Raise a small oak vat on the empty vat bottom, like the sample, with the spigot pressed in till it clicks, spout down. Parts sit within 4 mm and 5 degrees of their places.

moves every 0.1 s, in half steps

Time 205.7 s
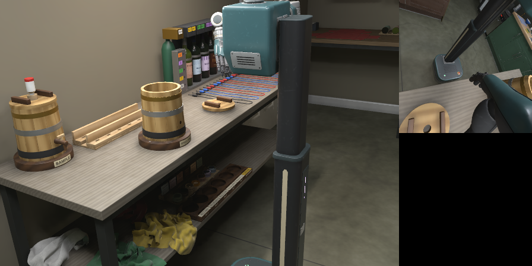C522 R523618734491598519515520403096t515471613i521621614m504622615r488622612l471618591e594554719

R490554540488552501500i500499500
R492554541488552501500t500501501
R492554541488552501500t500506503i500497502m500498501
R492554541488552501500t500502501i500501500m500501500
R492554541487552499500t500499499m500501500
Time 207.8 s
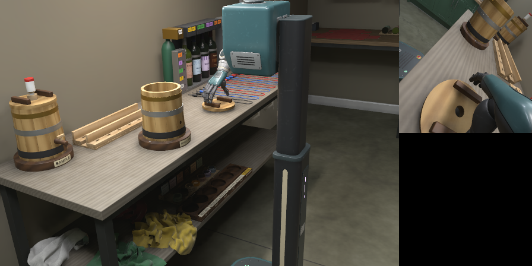C522 R517659750500600500436500423096t515473614i521621614m504621616r488622612l471618591e580573721

R501520496
hold
R501498498
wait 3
R501496498
R502496499
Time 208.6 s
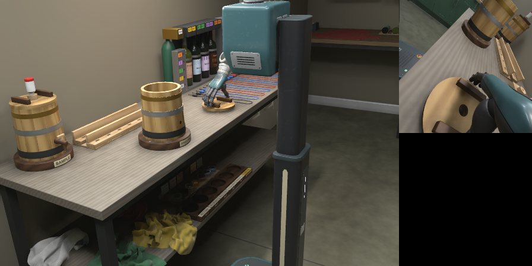C522 R517662750500600500436500423096t515473614i521621614m504621616r488622612l471618591e579574720

hold
hold
hold
Rt500504503i500495504m500495504r500495504l501497503
Rt500505504
Rt500505503i500494504m500495504r500494504l500496504
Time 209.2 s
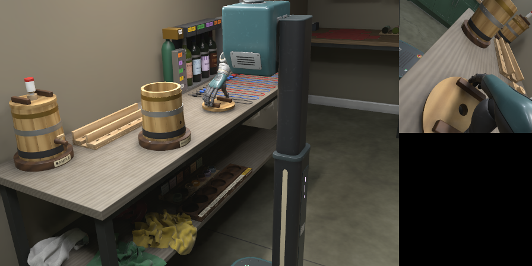C522 R517662751500600500436500423096t515477617i521617618m504617619r488618615l472616594e579574720

Ri500493504m500495503r500494504l500495504
Ri500494503m500494503r500494503l500495504
Rt500497498i500495503m500494503r500494503l500495504
Rt500495497i500499500m500495503r500494503l500495504
Ri500501500m500496503
